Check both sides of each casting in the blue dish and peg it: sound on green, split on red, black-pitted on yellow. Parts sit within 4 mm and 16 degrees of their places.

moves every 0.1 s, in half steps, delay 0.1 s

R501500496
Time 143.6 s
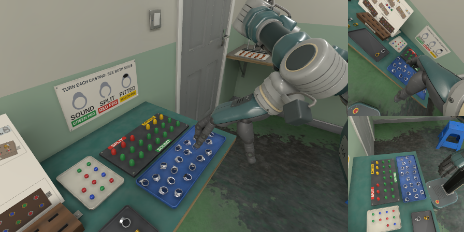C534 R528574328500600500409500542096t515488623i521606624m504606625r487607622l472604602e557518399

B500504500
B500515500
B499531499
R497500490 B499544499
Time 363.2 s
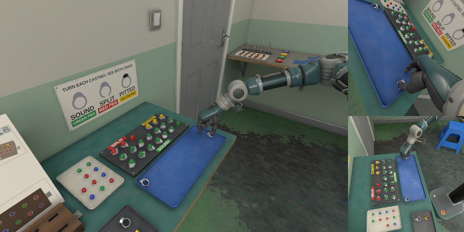C534 R536632418500600500400500503018t515524625i515570626m506543574r490540566l478539560e636555404

R484500492
R479498487
R480496490
R488488493
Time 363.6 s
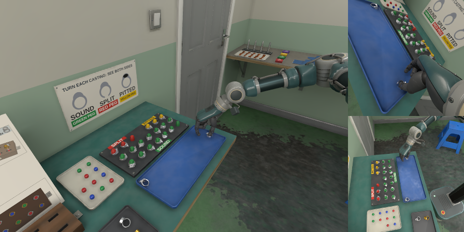C534 R533633417500600500400500503018t515524625i515570626m506543574r490540566l478539560e633556405

R498480495
R503474497
R508472497
R527476498
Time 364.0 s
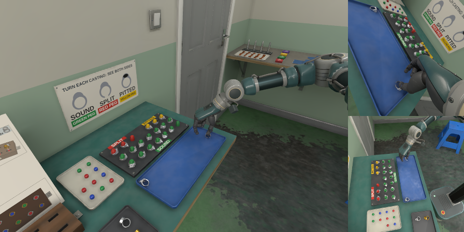C534 R532630416500600500400500503018t515524625i515570626m506543574r490540566l478539560e633556405

R544484498
R536492497
R514496497
hold
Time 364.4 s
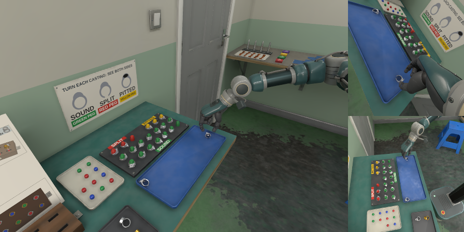C534 R538626416500600500400500503018t515524625i515570626m506543574r490540566l478539560e640553403

hold
hold
R502502494500512500500
R501506492500524500500
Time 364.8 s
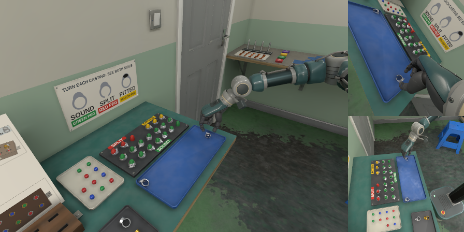C534 R538626416500600500400500503018t515524625i515570626m506543574r490540566l478539560e640553403

R501516492500530500500
R498522493502530501500
R500524494502520501500
R500522496
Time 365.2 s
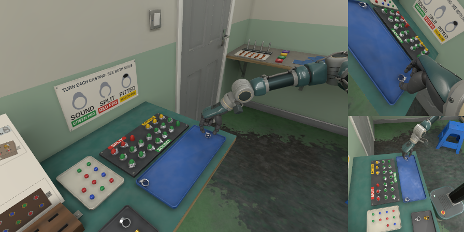C534 R538629415500600500402500522018t515524625i515570626m506543574r490540566l478539560e640554403

R501516498
R501510498
hold
R501502496
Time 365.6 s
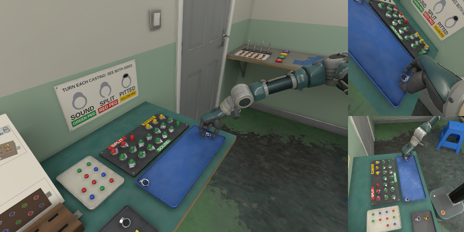C534 R538633415500600500403500525018t515524625i515570626m506543574r490540566l478539560e639554404

hold
hold
Rt500505500i500497500
Rt500507500i500495500
R499498497i500494500
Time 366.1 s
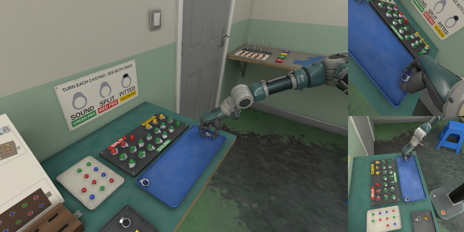C534 R538634415500600500403500525017t515525625i515570626m506543574r490540566l478539560e638555404

Rt500506500i500493500
Rt499506500i500493500
Rt500503499i500496499m500500499l501500499
Rm500500498r500500499
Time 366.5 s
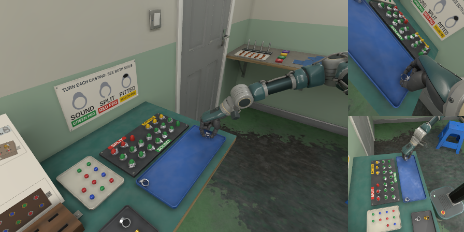C534 R538633415500600500403500525009t515530626i515566626m506543574r490540566l478539560e638555404

Rr500500498l500501498
Ri500498499m500500498
hold
hold
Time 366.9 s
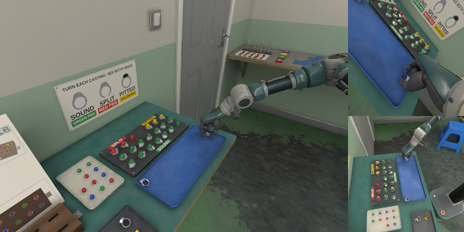C534 R538634415500600500403500525010t515529625i515565626m506544573r490540564l478540558e638555404

R501488496
R498476493498500499500
R487464480487500499500
R472458463471500502500
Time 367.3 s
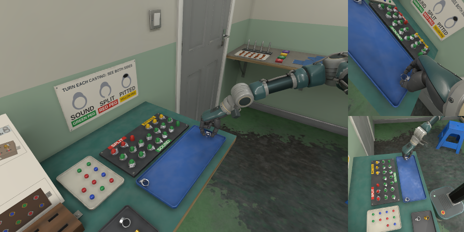C534 R538631415500600499403500525010t515530625i515565626m506544572r490540564l478540558e639554403

R455458446456502502500
R441460432445502502500
R433458424437502501500
R431454424433504502500e438510516
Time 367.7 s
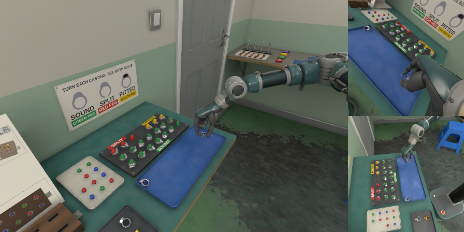C534 R529623404499596471403506525010t515530625i515565626m506544572r490540564l478540558e633556405

R430446427432504503500e439510513
R429436434432504503500e438512510
R432428443430504503500
R430418453432504503500
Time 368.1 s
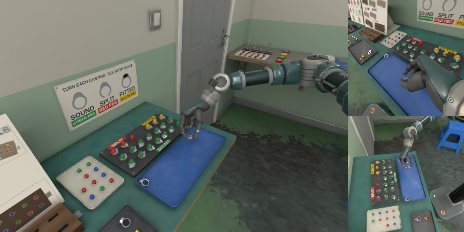C534 R514611387496571429404517522010t515530625i515565626m506544572r490540564l478540558e620558408

R431412462432504503500
R429408472432504503500e438546495
R433406484434504504500e440562489
R439412496439502502500e440568483
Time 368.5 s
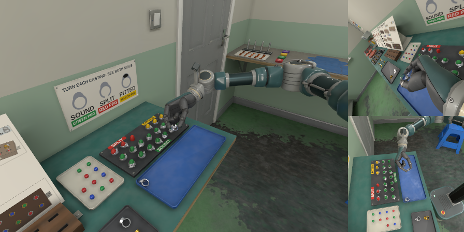C534 R499592379493529404404523514010t515530625i515565626m506544572r490540564l478540558e607564408

R452424503450502502500e447560481
R464442505461502502500e458548481
R481468503478502502500e477528489
Re491512494
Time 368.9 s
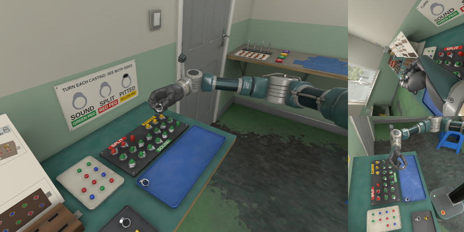C534 R488574379492491401403526506010t515530625i515565626m506544572r490540564l478540558e596576405

hold
hold
hold
hold
R484518492513504494500e489508496
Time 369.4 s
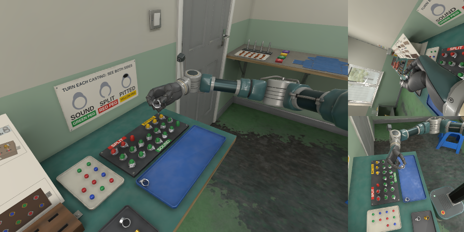C534 R487573379491488401403525506010t515530625i515565626m506544572r490540564l478540558e595578404

R466542487525508491500e478514491
R452564485538512485500e471508491
R442578490548516482500
R440586500557520481500
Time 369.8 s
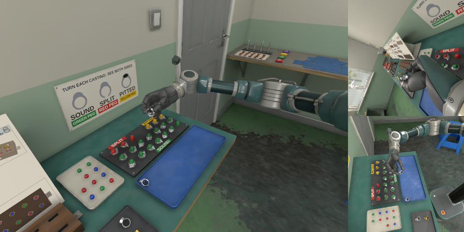C534 R481582378486505401406530515010t515530625i515565626m506544572r490540564l478540558e592579403

R441586509560520478500
R447580520561520477500
R452574529560520478500
R459564538562522479500
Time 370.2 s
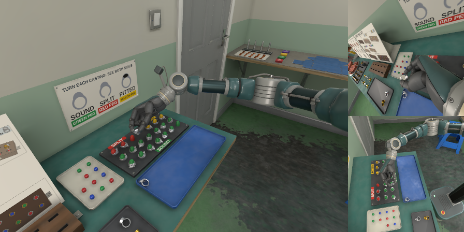C534 R468602381477546414414533540010t515530625i515565626m506544572r490540564l478540558e583574402

R465554544562522479500e450456491
R471542551562520479500e445456487
R476534555563520477500
R480524557560520478500
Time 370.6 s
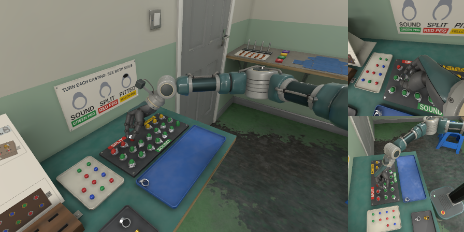C534 R460615391477580445426522564010t515530625i515565626m506544572r490540564l478540558e573566401

R486520552555520481500
R491518544545516483500
R496520533535512488500
R500518517520506493500
